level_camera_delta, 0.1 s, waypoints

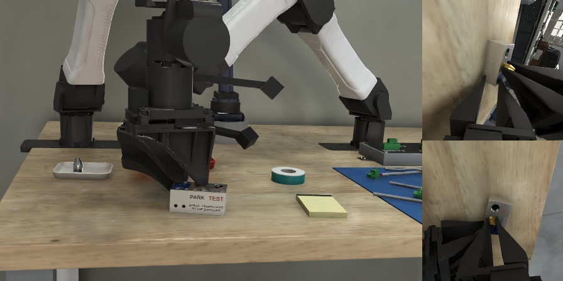R -3 182 676, 2 100 -1, 32 -1 -95, 13. L -30 201 694, -6 53 -85, -6 -85 -53, 25. Camera 226, 1 20 98, 100 -5 0

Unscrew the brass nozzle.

R500500500499441501498 L500500500501501500499
